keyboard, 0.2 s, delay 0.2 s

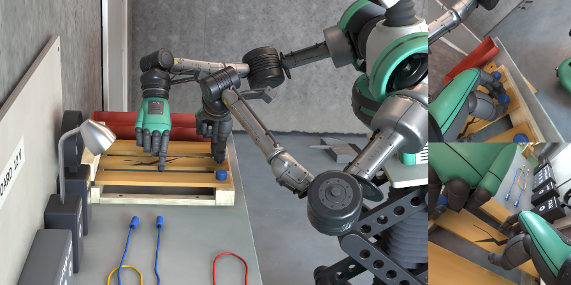R -88 615 1343, 0 100 0, 5 0 -100, 27, tips 16 17 124, 17 76 126, 6 44 64, -10 41 58, -22 40 52. L 41 592 1348, 0 100 0, 5 0 -100, 14, tips 15 -34 124, 23 -64 125, 5 -61 125, -10 -41 57, -22 -41 52. Base. Camera 1464, 2 39 92, 100 -5 0

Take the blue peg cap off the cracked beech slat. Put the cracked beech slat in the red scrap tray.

R> x15 ring 0 1 -1 L> r11 x13
